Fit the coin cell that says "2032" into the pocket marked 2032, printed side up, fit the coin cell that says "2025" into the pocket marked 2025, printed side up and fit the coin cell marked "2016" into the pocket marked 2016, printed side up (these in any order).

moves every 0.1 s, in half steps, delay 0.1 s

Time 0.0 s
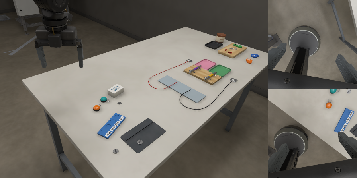C535 R444583397500600500600500509110e471491345 L345551378500600500600500509110e290463337

hold
R500504500 L500506500
R500518500e500518500 L500518500e500518500
R500536500e500536500 L500536500e500536500
R500552500e502550500 L500550500e500548502
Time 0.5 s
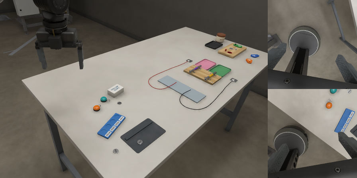C535 R444586397500600500600500509110e471493345 L345553378500600500600500509110e290464337

R500554500e502550502 L500554500e499548504
R498550500e502548502 L500552500e500546502
R498546500e500546500 L498546500e500544500
R498538500e498542498 L498538500e498544498
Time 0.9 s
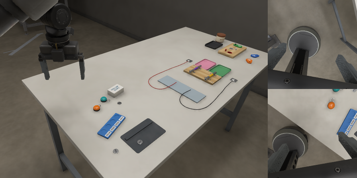C535 R444597397500600500600500509110e471502345 L345564378500600500600500509110e290474338

R500526500e497534495 L498526500e497536493
hold
hold
L500498498
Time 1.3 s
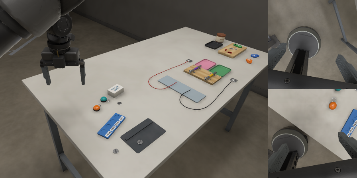C535 R444601397500600500600500509110e471509345 L345568378500600500600500509110e290481337

hold
hold
R518510510500500500460
R538518521500500500460
R562528535500500500460
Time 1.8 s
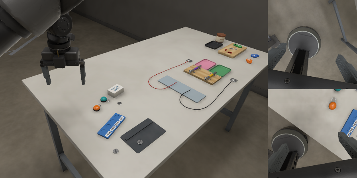C535 R444601397500600500600500509110e471509345 L345568378500600500600500509110e290480337

R576536544500500500460
R587542549500500500460
R591544550500500500467
R591546552
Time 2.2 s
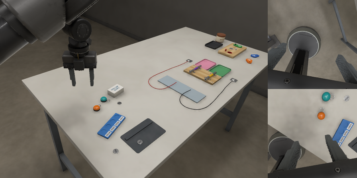C535 R460608406499600499600501509049e472515349 L345568378500600500600500509110e290480337

R589550551
R585558550
R581566547
R571578541
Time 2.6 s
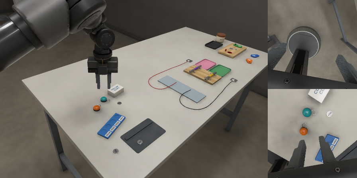C535 R477618416499600499600501509030e471523358 L345568378500600500600500509110e290480337

R560584534
R540582523
R524570514502500498500
R509550506
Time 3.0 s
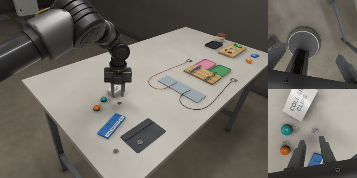C535 R489632423499600499600501509030e469537368 L345568378500600500600500509110e290480337

R502530502
hold
R498504500
hold
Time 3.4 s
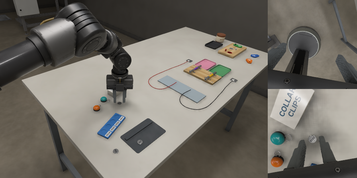C535 R491641424500600500600500509030e469542370 L345568378500600500600500509110e290480337

hold
R500502500
R500506500
R500510500500500500497
R500512500
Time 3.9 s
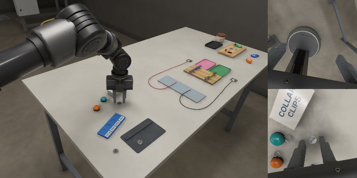C535 R491642424500600500600500509030e469542370 L345568378500600500600500509110e290480337

R500512500
R500510500500500500497
hold
hold
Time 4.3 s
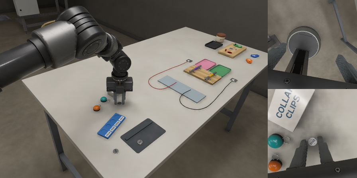C535 R491644424500600500600500509024e469544370 L345568378500600500600500509110e290480337

hold
R500502500500500500497
hold
R500502500500500500497
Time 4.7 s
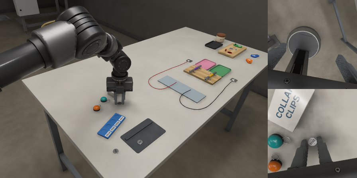C535 R491644424500600500600500509021e469544370 L345568378500600500600500509110e290480337

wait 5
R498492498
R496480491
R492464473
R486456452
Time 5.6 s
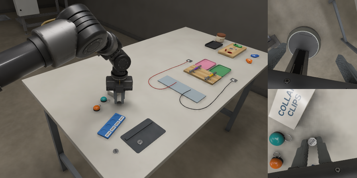C535 R491643423500600500600500509020e470542369 L345568378500600500600500509110e290480337

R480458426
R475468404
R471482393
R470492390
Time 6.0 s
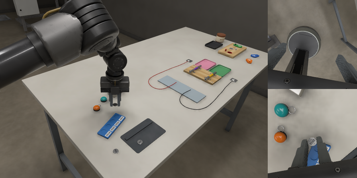C535 R486635407500600501600500509020e478533355 L345568378500600500600500509110e290480337

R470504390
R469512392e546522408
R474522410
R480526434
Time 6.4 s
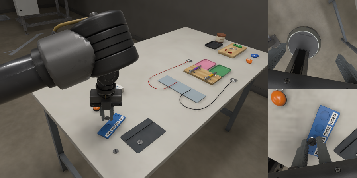C535 R480636386500600501600500509020e489535335 L345568378500600500600500509110e290480337

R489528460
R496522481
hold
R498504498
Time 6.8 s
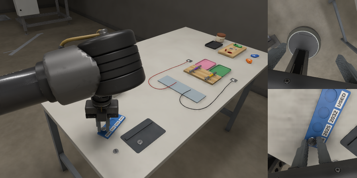C535 R478640379500600500600500509020e493540328 L345568378500600500600500509110e290480337

hold
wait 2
R500500498
R501504496
R501508496
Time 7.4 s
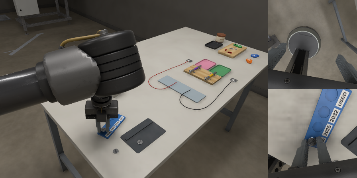C535 R478641379500600500600500509020e493540328 L345568378500600500600500509110e290480337

R500512498
R500510498
hold
hold
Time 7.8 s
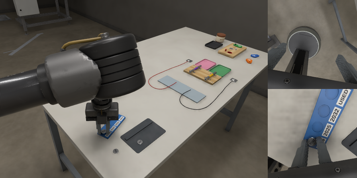C535 R479643378500600500600500509020e493542327 L345568378500600500600500509110e290480337

R500502500500500500506
hold
hold
hold
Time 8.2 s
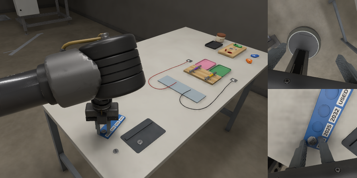C535 R479643378500600500600500509026e493542327 L345568378500600500600500509110e290480337

hold
hold
R501492496
R506480491500500500504
R516470475
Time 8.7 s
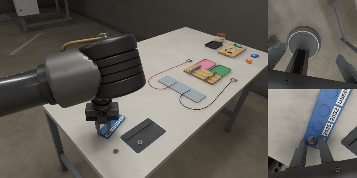C535 R479642378500600500600500509026e493542327 L345568378500600500600500509110e290480337

R527468455
R540480433
R551494421
R547512429
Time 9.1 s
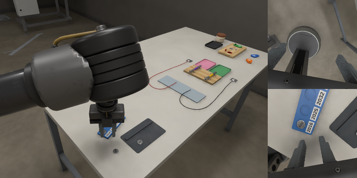C535 R485637368500600500600500509030e493535318 L345568378500600500600500509110e290480337

R535524446
R519526470
R509522486
hold
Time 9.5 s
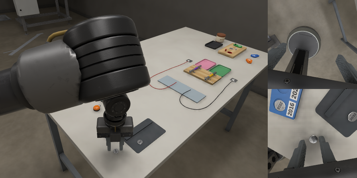C535 R491641358500600500600500509030e493531311 L345568378500600500600500509110e290480337

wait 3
R500500500
R500502500
R500508502
R500510502500500500497
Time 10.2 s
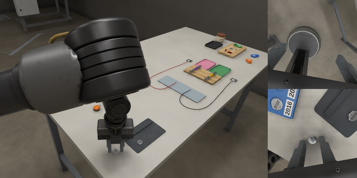C535 R492642358500600500600500509030e493532311 L345568378500600500600500509110e290480337

R500512500
R500510500
R500506500500500500497
hold
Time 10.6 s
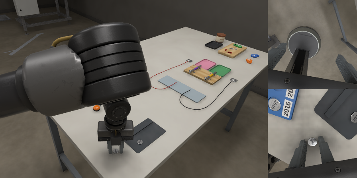C535 R492644358500600500600500509027e493533312 L345568378500600500600500509110e290480337

hold
R500502500500500500497
hold
R500502500500500500497
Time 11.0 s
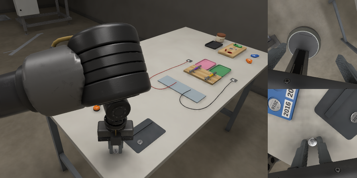C535 R492644358500600500600500509021e493534312 L345568378500600500600500509110e290480337

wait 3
R500494502
R499482506
R494466519
R486458536e495490513
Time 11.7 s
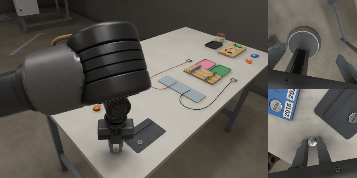C535 R492643359500600500600500509020e493533312 L345568378500600500600500509110e290480337

R478462559e499506531
R474474576e503528548
R473490582e505544557
R474502578e500542562
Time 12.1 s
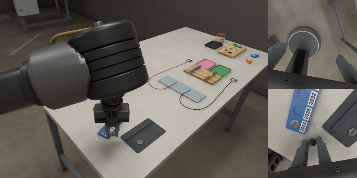C535 R487636371500600500600500509020e493534317 L344568378500600500600500509110e290480337

R478512569
R481518557
R485522540
R491520521
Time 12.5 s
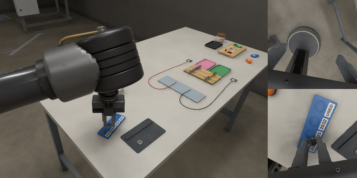C535 R483638384500600499600500509020e492540330 L345568378500600500600500509110e290481337

R496514507
hold
hold
hold
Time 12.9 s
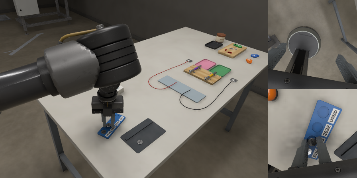C535 R483641386500600500600500509020e491540334 L345568378500600500600500509110e290481337

hold
R500502502
R500506502
R500510500
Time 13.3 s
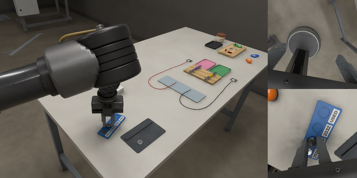C535 R482641386500600500600500509020e491540334 L345568378500600500600500509110e290481337

R500510500
R498506500
R498502500
hold
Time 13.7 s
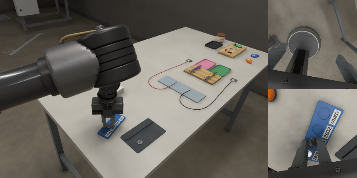C535 R482643386500600500600500509020e491541334 L345568378500600500600500509110e290481337

hold
R500502500500500500507
hold
hold
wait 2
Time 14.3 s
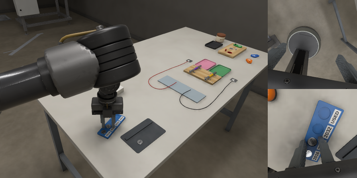C535 R482643386500600500600500509027e491541334 L345568378500600500600500509110e290481337

hold
R502490498
R510478494500500500504
R526464485
R545460473
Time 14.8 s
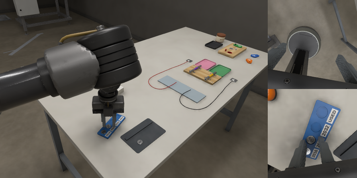C535 R484640385500600500600500509027e491540333 L345568378500600500600500509110e290481337

R567466460
R586478448
R597498444e507488452
R595512444
